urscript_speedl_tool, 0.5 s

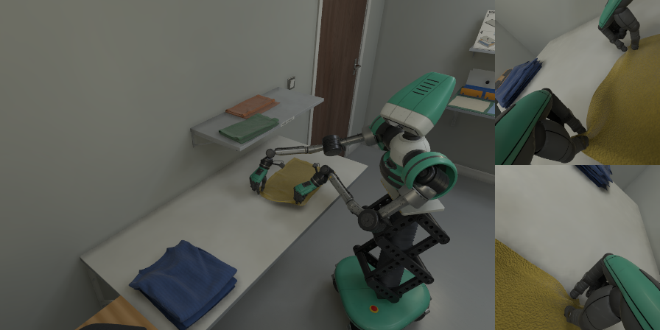R 44 1154 1571, 1 100 1, -71 1 -71, 7, tips 15 28 124, 16 55 127, 6 44 74, -10 40 66, -21 39 60. L 237 1119 1431, -16 99 -3, 97 16 19, 0, tips 15 -35 125, 17 -50 125, 6 -45 63, -10 -43 56, -22 -42 51. Base. Camera 1170, -1 53 85, 100 2 0

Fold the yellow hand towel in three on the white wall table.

speedl(in_tool([0.000, -0.006, 0.000, 0.00, 0.00, 0.00]), a=5) # right
rq_move(255) # right
set_thumb([0.004, 0.056, -0.019]) # right
set_index([0.010, -0.052, -0.026]) # right
set_middle([0.001, 0.000, -0.006]) # right
set_ring([0.000, 0.000, -0.006]) # right
set_little([0.001, 0.000, -0.005]) # right
speedl(in_tool([0.000, 0.000, 0.000, 0.00, 0.00, 0.00]), a=5) # left
rq_move(254) # left
set_thumb([0.000, 0.000, 0.000]) # left
set_index([0.000, 0.000, 0.000]) # left
set_middle([0.000, 0.000, 0.000]) # left
set_ring([0.000, 0.000, 0.000]) # left
set_little([0.000, 0.000, 0.000]) # left
set_base([0.000, 0.000, 0.000])
